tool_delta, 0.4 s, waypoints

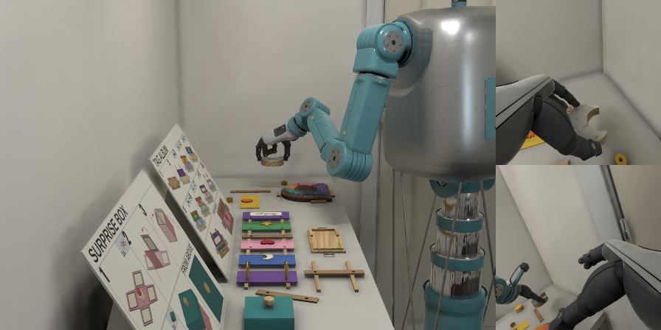R 393 324 1967, -89 35 -29, -38 -24 89, 96, tips 15 -12 123, 21 106 124, 4 106 125. L 67 448 1945, -8 86 51, 99 3 10, 45, tips 15 -5 125, 15 -84 125, 6 -45 63. Base. Camera 552, 0 24 97, 100 2 0

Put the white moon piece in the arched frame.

R500500500 L433570479517499471485t500486500i501512500m500500500 B499500500
